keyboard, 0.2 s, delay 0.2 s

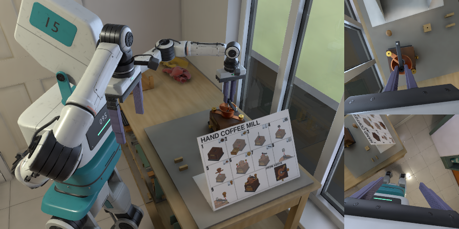R -142 517 659, 0 100 0, -28 0 -96, 128. L 240 804 1189, 0 100 0, -96 0 -27, 20. Base. Camera 1001, -3 60 80, 100 4 0

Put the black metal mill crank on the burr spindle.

L> f7 x6
